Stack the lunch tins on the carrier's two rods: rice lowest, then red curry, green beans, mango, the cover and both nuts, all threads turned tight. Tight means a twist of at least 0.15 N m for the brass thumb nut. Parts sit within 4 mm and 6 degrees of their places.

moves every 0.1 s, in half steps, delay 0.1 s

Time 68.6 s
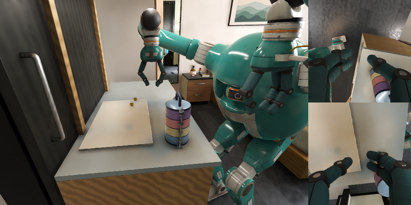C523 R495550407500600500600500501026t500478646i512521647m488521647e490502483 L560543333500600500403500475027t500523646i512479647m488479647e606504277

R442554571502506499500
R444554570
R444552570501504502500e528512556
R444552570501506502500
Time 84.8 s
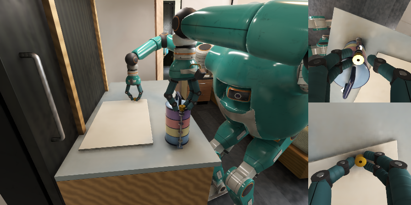C523 R465593468500600500599500490015t500483646i512516647m488514647e512512520 L520555362500600500408500462027t500523646i512479647m488479647e558507299

Rt500509497i500494498m500498498
Rt500508498i500495499m500499499
Rt500506498i500496499m500498499
Ri500495499m500497499
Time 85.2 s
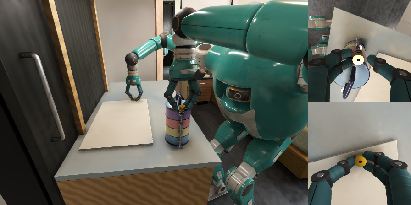C523 R465593468500600500599500490013t500484645i512515646m488514646e512512520 L520555362500600500408500462027t500523646i512479647m488479647e558507299

Rt500506497i500494498m500496498
Rt500506498
hold
Rm500496499
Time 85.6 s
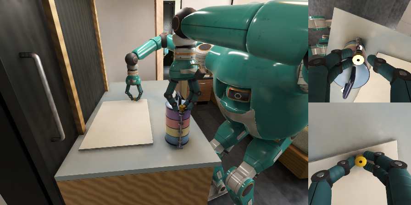C523 R465593468500600500599500490013t500485645i512515647m488514646e512512520 L520555362500600500408500462027t500523646i512479647m488479647e558507299

R500486500
R500460500
R504432492500496500500
R512412481500488500500
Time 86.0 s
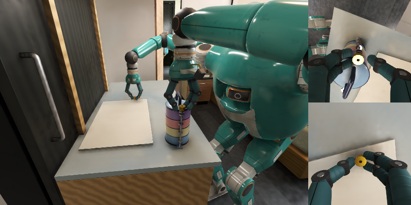C523 R465589468500600500599500490013t500484646i512515647m488513646e513511521 L519555362500600500408500462027t500523646i512479647m488479647e558507299

R525410462500480500500t500507498i500493498
R536420441500476500500t500508497m500495499
R545438423500476500500t500509496i500492497m500495498
R549454415500478500500e465494466
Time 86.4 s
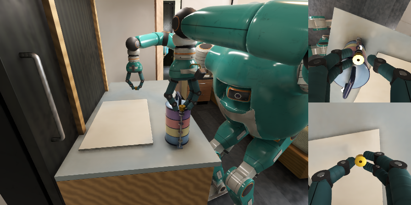C523 R470571460500600500600500503012t500485646i512515647m488513646e513509520 L520555362500600500408500462027t500523646i512479647m488479647e558507299

R552464412500478500500t500508497
R553464409500478500500
R555466409499480498500
R553464409499480498500t500505498i500494498m500497499
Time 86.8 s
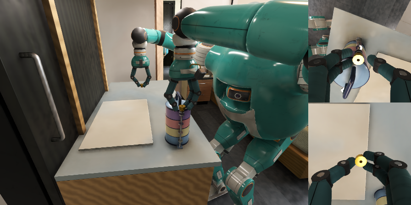C523 R481562441499600501598500519012t500485645i512515647m488513646e504508511 L520555362500600500408500462027t500523646i512479647m488479647e558507299

R554464411499478498500t500506498i500493498
R553466409500478500500t500507498e457482420
R553466409500478500500t500508497i500492497m500496499e463476411
R553464409500478500500
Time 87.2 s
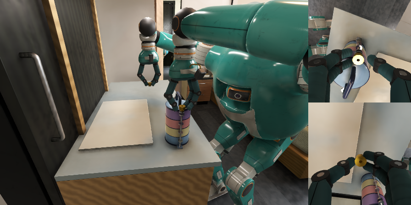C523 R491555424500600500594500533012t500485645i512515647m488513646e494505495 L520555362500600500408500462027t500523646i512479647m488479647e558507299

R558468412497478499500
R563474414497478499500m500495498
R567482419500480500500e490478404
R572492426500480500500e497478408
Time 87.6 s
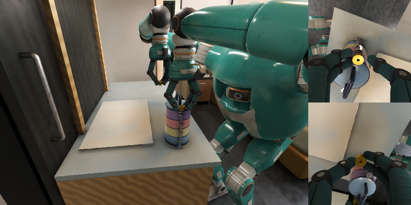C523 R505547402500600500587500550012t500485645i512515647m488513646e488501473 L519555362500600500408500462027t500523646i512479647m488479647e558507299

R563506444500484500500
R539518467499490498500t500507497m500497499
R518520485t500505498i500493497m500498499
R505510496497498499500
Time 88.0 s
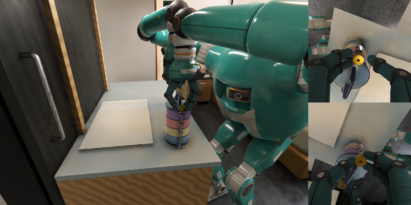C523 R517547390499600501581500559012t500485645i512515647m488513646e487499457 L520555362500600500408500462027t500523646i512479647m488479647e558507299

R500502500
Rt500506498i500494498
hold
R500502500
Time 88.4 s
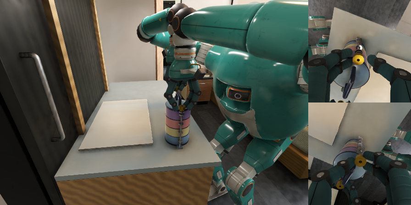C523 R518549389500600500580500561012t500484645i512514646m488513646e487500456 L520555362500600500408500462027t500523646i512479647m488479647e558507299

R500506500
R499510503
R499512503
R499510503
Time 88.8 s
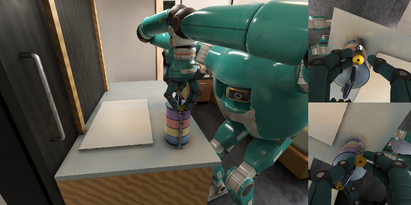C523 R518550389500600500580500561012t500484645i512515646m488513646e487500457 L520555362500600500408500462027t500523646i512479647m488479647e558507299

R501510502
R501510502
R500510500
R500510500
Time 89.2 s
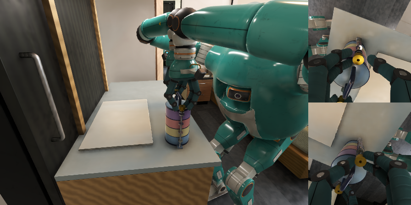C523 R518553390500600500580500560012t500484645i512515646m488513646e486502457 L520555362500600500408500462027t500523646i512479647m488479647e558507299

R500510500
R500510500
R500510500
R500498500t500507497i500492497m500497499
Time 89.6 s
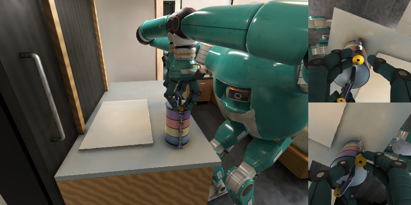C523 R518555390500600499580500560012t500484645i512515646m488513646e486503457 L520555362500600500408500462027t500523646i512479647m488479647e558507299

Rt500508497
hold
hold
R500500500
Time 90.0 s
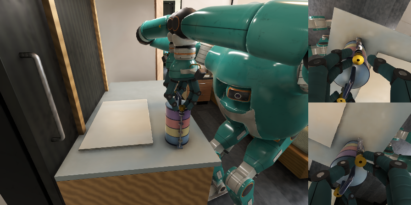C523 R518555390500600500580500560012t500485645i512514646m488513646e486503457 L519555362500600500408500462027t500523646i512479647m488479647e558507299

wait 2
R500502500
hold
R500504500
hold
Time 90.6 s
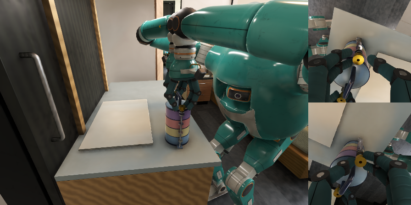C523 R518555390500600500580500560012t500485645i512514646m488513646e486503457 L520555362500600500408500462027t500523646i512479647m488479647e558507299

Ri500492497
R498502501t500508497m500496499
R501498502
hold
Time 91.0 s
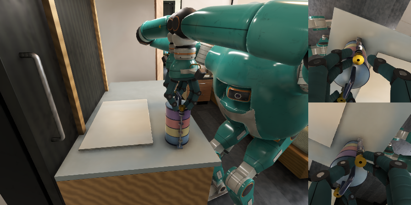C523 R518555390500600500580500560012t500485645i512514646m488513646e486503457 L520555362500600500408500462027t500523646i512479647m488479647e558507299

R500500500
R499498496
hold
R501500497
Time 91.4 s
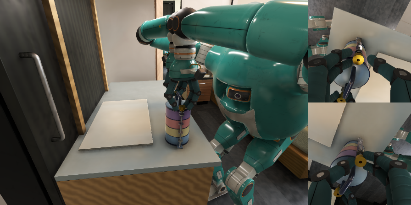C523 R518555389500600500580500560012t500485645i512514646m488513646e486503457 L520555362500600500408500462027t500523646i512479647m488479647e558507299

R500502500
R500504500
hold
R500504500
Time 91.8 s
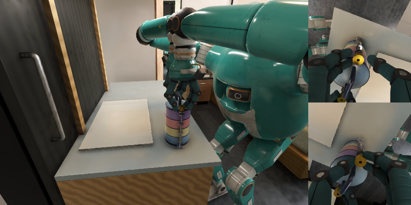C523 R518555389500600500580500560012t500485645i512514646m488513646e486503456 L520555362500600500408500462027t500523646i512479647m488479647e558507299

hold
R501502502
R499498503
R496500501
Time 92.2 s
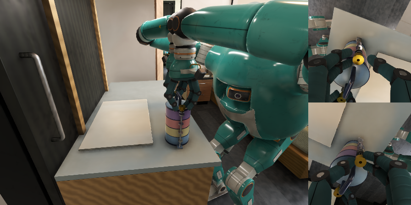C523 R518555389500600500580500560012t500485645i512514646m488513646e486503456 L520555362500600500408500462027t500523646i512479647m488479647e558507299

R496498501
R499498503
hold
R501502502
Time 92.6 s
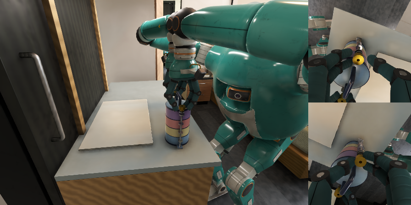C523 R518555390500600500580500560012t500485645i512514646m488513646e486503457 L520555362500600500408500462027t500523646i512479647m488479647e558507299

hold
R500504500
hold
R500504500
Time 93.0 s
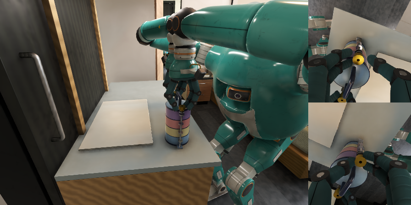C523 R518555390500600500580500560012t500485645i512514646m488513646e486503457 L520555362500600500408500462027t500523646i512479647m488479647e558507299

hold
R500504500
hold
R500504500
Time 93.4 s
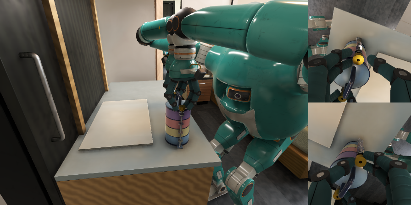C523 R518556390500600500580500560012t500485645i512514646m488513646e486504457 L520555362500600500408500462027t500523646i512479647m488479647e558507299

hold
R500504500
hold
R500504500
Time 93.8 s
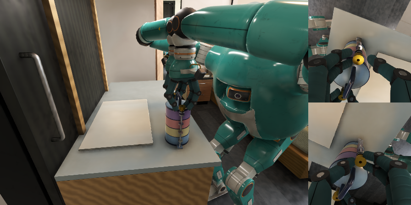C523 R518557390500600500580500560012t500485645i512514646m488513646e486504457 L520555362500600500408500462027t500523646i512479647m488479647e558507299

hold
R500504500
hold
hold
R500504500502500499500
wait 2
R500500500
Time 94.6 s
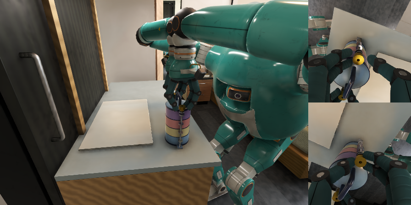C523 R518557390500600500580500560012t500485645i512514646m488513646e485504457 L520555362500600500408500462027t500523646i512479647m488479647e558507299

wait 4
Lt500497500i500503500m500503500
R502500499498502501500t500511496i500488496m500495499 L500502500500502500500t500494500i500506500m500506500
R502500499498516501500t500512495i500488495m500494498 L500502500500516500500
R500500500500534500500 L500500500500536500500t500494500i500506500m500506500
R500500500500554500500 L500500500500562500500i500502500m500503500
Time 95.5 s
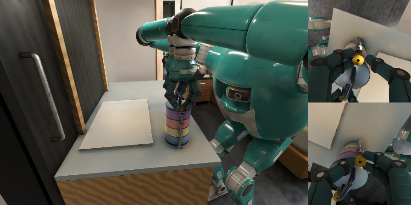C523 R518557390500600500582500557011t500485645i512514646m488512646e486504457 L519555362500600500406500466018t500518646i512483647m488483647e558508299

R500500500500568500500 L500500500500586500500t500497499i500502499m500503499
R500500500500574500500e505482507 L500500500500598500500t500493497i500505498m500506497
R500500500500576500500 L500500500500600500500t500492496i500506497m500507497
R500500500500578500500 L500500500500600500500i500505498
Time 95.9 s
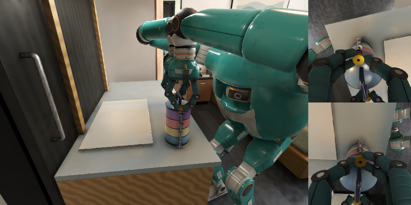C523 R518557390500600500599500513011t500485645i512514646m488512646e486502457 L519555362500600500403500523013t500516646i512486646m488485647e557511299

R502500499500572500500 L500500500500592500500t500489496i500506498m500509497
R502500499500544500500 L500498500500558500500t500488495i500506498m500510496
R502500499500516500500 L500500500500522500500t500487495i500507498m500511496
Lt500489496i500505498m500509497
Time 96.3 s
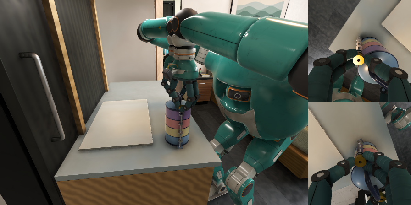C523 R518557390500600500594500466011t500485645i512514646m488512646e487499458 L519555362500600500434500575011t500515645i512488646m488485646e556514299

Lt500491497i500504499m500508498
Rt500510497i500491497m500496499 Lt500493497i500503499m500506498
Rt500503499i500497499m500499500 L500498500t500498499i500501500m500502499
Rt500499500i500501500m500501500 Lt500501500i500499500m500499500
Rt500498500i500502500m500502500 Lt500502500i500498500m500498500
R500500500t500497500i500503500m500504500 Lt500503500i500497500m500497500
Ri500503500 Li500497500
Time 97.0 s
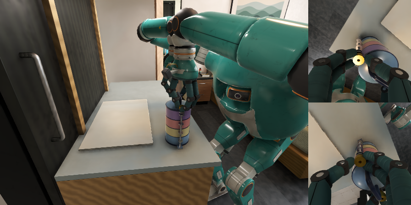C523 R518557390500600500594500465014t500483646i512515646m488512646e487499458 L519555362500600500436500576014t500517645i512487646m488484647e556514299

Rm500503500 Lm500498500
Ri500501500m500503500 Lt500501500i500497500
Lt500501500i500497500
Ri500499500m500501500 Lt500501500
hold
Lt500501500
hold
R500502500e501494504 L502504499
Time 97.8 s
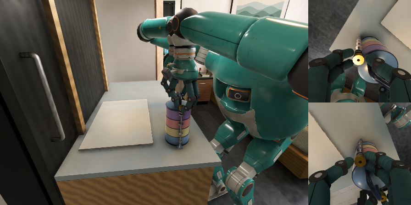C523 R518557390500600500594500465019t500481646i512517646m488516646e487499458 L519555362500600500436500576022t500520645i512482646m488481647e556514299

R500506500 L502508499i500499501
hold
Rm500501501 Li500499500
hold
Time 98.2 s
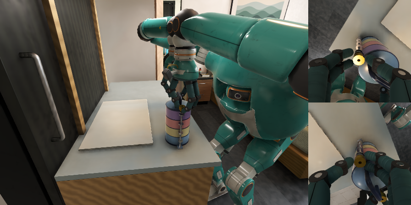C523 R518557390500600500594500465018t500481646i512517646m488515645e487499458 L520556362500600501436499576022t500520645i512481647m488481647e556514299

hold
R499498498500500500500m500502502 L499498498
R499494498500496500500 L499492498497496499500e501486504
R499494498500484500500m500502501 L500492500497484499500
R500496500500468500500m500502500 L500496500500466500500
R500500500500436500500i500501500 L500500500500436500500
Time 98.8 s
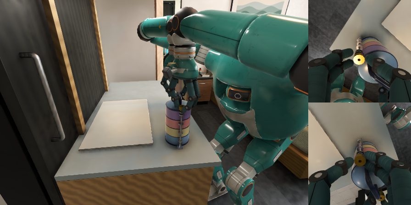C523 R518556390500600500595500470019t500481646i512517646m488517647e487499458 L520555362500600499432501573023t500520645i512481646m488481647e556512299

R500500500500406500500t500499500i500502501e494518496 L499500498500406500500
R502500499500392500500m500501500 L499500498500392500500
R502500499501390502500e495516493 L501500497500390500500
R499502498501390502500i500501500 L502500499500392500500
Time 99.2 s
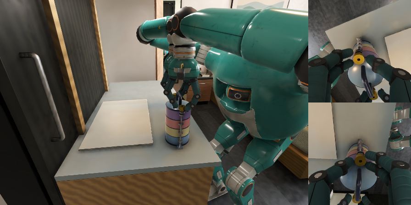C523 R518556390500600500595500531021t500480646i512518647m488518647e486503457 L519555362500600500402500519023t500520645i512481646m488481647e557510299

R500500500500398500500 L502500499498398501500e508478499
R500500500500436500500 L500498500498436501500
L500500500500476500500
hold
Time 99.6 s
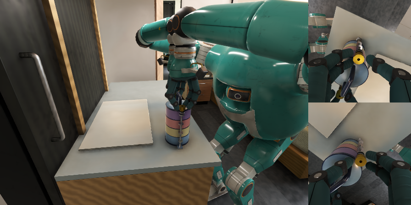C523 R518556390500600500555500584022t500480646i512519647m488519647e485506456 L520554362500600499411500454023t500520645i512481646m488481647e558506299

hold
R502502499502496499500t500505500i500496500m500495500 L500502500500496500500t500496500i500504500m500505499
R503504501t500506500i500495500 L499504498t500495500m500506499
R503502501500516500500i500495500m500494500 L499502498500518500500t500495500i500504500m500506500
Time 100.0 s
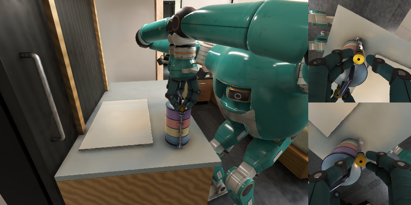C523 R518556390500600500552500585021t500480646i512519647m488518647e485506456 L520555362500600500413500451022t500520645i512481646m488482647e558506299

R500500500500546500500t500501500i500495500m500496500e502488506 L500500500500548500500t500495500i500504500m500499500
R498500501500576500500t500505498i500497499m500497499 L500500500500576500500t500501500i500504500m500499500
R498500501500596500500t500511495i500494497m500494497 L500502500500596500500t500497499i500501500m500503499
R498500501498604501500t500513495i500493497m500493497e506480506 L499502503500604500500t500493496i500504498m500508497
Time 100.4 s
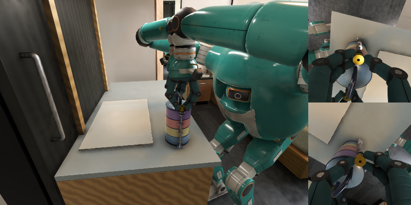C523 R518556390500600500570500571014t500483646i512515647m488513647e485505456 L520555362500600500404500472015t500516646i512485646m488484647e558508299

R498500501498606501500t500512495i500493497m500494497 L499500504500606500500t500489496i500505498m500510497
R501500502500606500500t500513495i500491496m500493497e507476508 L501500502500606500500t500489496i500506498m500510497
R501498502499600498500t500510496i500492497m500494498 L501498502500600500500t500494498i500502499m500506498
R500498500500568500500t500503499i500498500m500498500 L503496501500566500500t500498500i500501500m500502500
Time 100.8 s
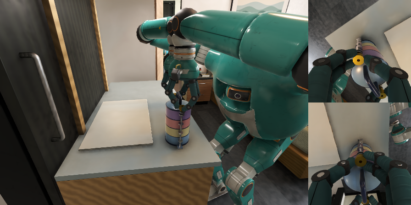C523 R518557390500600500600500492011t500485645i512515646m488512646e487500457 L519555362500600500417500555011t500515645i512488646m488485646e556512299

R500496500500528500500t500499500i500501500m500501500 L503496501500528500500t500501500i500498500m500499500
R502496499500494500500t500498500i500502500m500502500 L502496499500496500500t500502500i500497500m500497500
R502498499500468500500t500497500i500503500m500504500 L500498500500468500500t500503499i500496500m500496499
R502500499500434500500t500497500i500504500m500504500e497508499 L499500498500434500500m500497500e503484497
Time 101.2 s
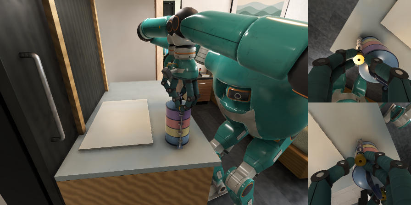C523 R518556390500600500593500463014t500483646i512516647m488513646e487499458 L519555362500600500436500577014t500517646i512487646m488484647e556514299

R500502500500406500500i500502500 L499500498500406500500m500498500
R502500499500394500500m500503500 L501500497500394500500t500501500i500498500
R502500499500390500500t500505500i500495500m500496500e494520494 L499502498500390500500t500497501i500503501m500504500
R502500499500392500500t500506500 L499500498500390500500m500505500
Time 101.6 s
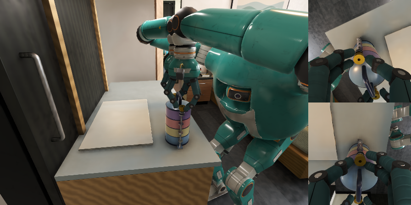C523 R518556390500600500596500527021t500480646i512519647m488517646e486503457 L520555362500600500403500524020t500519645i512483646m488481647e557510299

R502500499500398500500i500495500 L502500499500396500500t500496500
R500502500500426500500t500502499i500499500m500501500e498512494 L502502499500428500500t500499500i500501500m500501500
R500502500501464502500t500506497i500496498m500498499 L501502497500464500500t500495497i500503498m500504498
R500502500501508502500t500511495i500492496m500494497 L500502500500508500500t500490496i500506497m500507497e502496499
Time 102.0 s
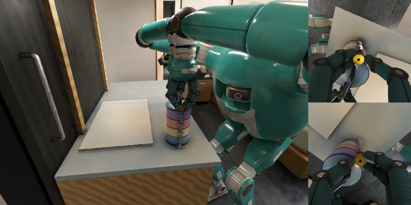C523 R518556390500600500556500583014t500484646i512516647m488513646e485506456 L520555362500600500411500455015t500517646i512486647m488484647e558508299

R500502500500544500500t500513495i500490496m500491497 L498500501500544500500t500487494i500509496m500510496
R500500500499574498500t500512495m500492497 L498500501500576500500t500488495i500507497
R498500501500596500500e505482507 L501500502500596500500t500491496i500506498m500509497
R498500501500604500500t500512495 L501498502500604500500t500493498i500504499m500507498
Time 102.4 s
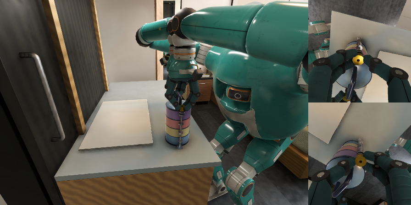C523 R518557390500600500570500571011t500485645i512515646m488512645e485505456 L520555361500600500404500471011t500515645i512488645m488485646e558508299

R501500502500606500500 L501498502500606500500
R501500502500606500500e507476508 L501500502500606500500t500491497m500508498
R501498502498600501500t500509497i500493498m500495499 L501500502500600500500t500494498i500502499m500505498
R501498502498568501500t500503499i500498499m500498499 L503498501500568500500t500498499i500501499m500502499
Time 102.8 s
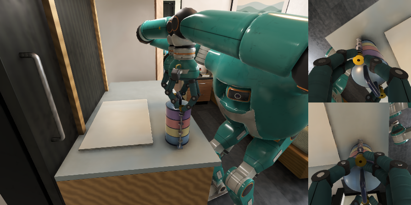C523 R517557390500600500600500492011t500485645i512515646m488512645e487500457 L519555362500600500417500555012t500515645i512488646m488485646e556512299

R500496500500528500500t500499500i500501500m500501500 L501496502500528500500t500501500i500499500m500499500
R502496499500494500500t500498500i500502500m500502500 L500496500500494500500t500502500i500498500m500498500e504490499
R502498499500468500500t500497500i500503500m500503500 L502498499500468500500t500503500i500497500m500497500
R502500499500434500500i500503500 L502500499500434500500
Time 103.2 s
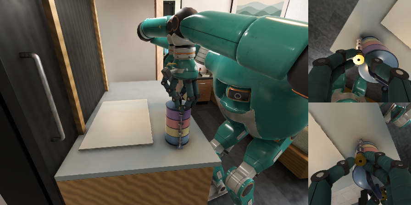C523 R518556390500600500594500466014t500483646i512516646m488513646e487499458 L519555362500600500435500576015t500517645i512487646m488484647e556513299

R499502498502406499500t500499499i500501500e494518494 L499502498500406500500
R501502497502394499500 L499500496500394500500i500498500
R502500499500392500500t500504500i500496500m500497501e494518496 L499500498500392500500t500496500i500502501m500504500
R502500499500392500500 L502500499500392500500t500495500i500503501m500505500
